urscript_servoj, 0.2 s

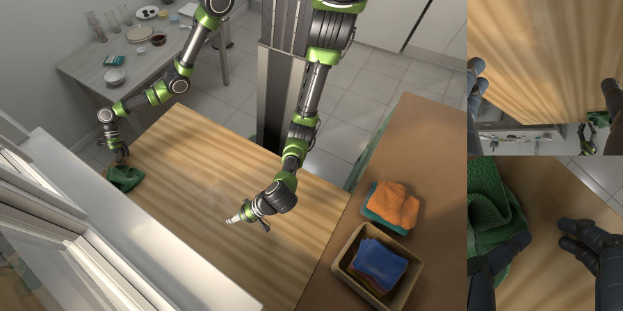R joints 31 32 56 45 -73 99, 652 -459 835, 12 3 -99, -75 -66 -11, 28, tips 0 -23 145, 12 22 146, -12 22 147. L joints 13 18 98 38 -88 163, 583 219 964, -14 -38 -91, 94 -35 0, 126, tips 0 72 146, 12 -71 147, -12 -71 147. Torso joints 659. Base. Camera 820 407 1833, -40 -35 -85, -57 82 -7
servoj([0.5361, 0.5522, 0.9779, 0.7834, -1.2720, 1.7257]) # right
rq_move(198) # right
set_thumb([0.000, -0.023, 0.145]) # right
set_index([0.012, 0.022, 0.146]) # right
set_middle([-0.012, 0.022, 0.147]) # right
servoj([0.2300, 0.3122, 1.7030, 0.6642, -1.5375, 2.8532]) # left
rq_move(1) # left
set_thumb([0.000, 0.072, 0.146]) # left
set_index([0.012, -0.071, 0.147]) # left
set_middle([-0.012, -0.071, 0.147]) # left
set_torso([0.659])
set_base([0.000, 0.000, 0.0000])

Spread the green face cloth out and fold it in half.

servoj([0.5332, 0.5614, 0.9652, 0.7736, -1.2750, 1.7336]) # right
rq_move(199) # right
set_middle([-0.012, 0.022, 0.146]) # right
servoj([0.2299, 0.3117, 1.7018, 0.6640, -1.5362, 2.8523]) # left
set_index([0.012, -0.070, 0.147]) # left
set_middle([-0.012, -0.070, 0.147]) # left
set_base([0.000, 0.000, 0.0001])
